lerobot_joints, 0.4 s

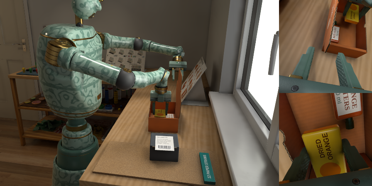R joints 77 6 -89 72 103 -101 3, 498 1 78, 0 -1 -100, 100 8 0, 57. L joints 86 48 -87 62 158 -85 -58, 580 262 205, 5 -74 -68, -100 -8 1, 40. Torso joints 349. Base. Camera 591 -1223 610, -16 93 -32, 99 17 1
{"right_j1.pos": 77.4, "right_j2.pos": 6.3, "right_j3.pos": -88.5, "right_j4.pos": 71.6, "right_j5.pos": 103.2, "right_j6.pos": -101.3, "right_j7.pos": 2.9, "right_grip.pos": 52, "left_j1.pos": 85.7, "left_j2.pos": 48.4, "left_j3.pos": -87.3, "left_j4.pos": 62.5, "left_j5.pos": 158.2, "left_j6.pos": -84.6, "left_j7.pos": -57.9, "left_grip.pos": 37, "t1.pos": 349.1, "forward.pos": 0.0, "left.pos": 0.0, "turn_left.pos": 0.0}

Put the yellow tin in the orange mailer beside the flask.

{"right_j1.pos": 71.5, "right_j2.pos": 3.4, "right_j3.pos": -88.8, "right_j4.pos": 63.6, "right_j5.pos": 95.7, "right_j6.pos": -94.4, "right_j7.pos": -4.0, "right_grip.pos": 42, "left_j1.pos": 85.7, "left_j2.pos": 48.1, "left_j3.pos": -87.3, "left_j4.pos": 61.9, "left_j5.pos": 158.5, "left_j6.pos": -84.9, "left_j7.pos": -58.1, "left_grip.pos": 37, "t1.pos": 349.1, "forward.pos": 0.2, "left.pos": 0.0, "turn_left.pos": 0.0}
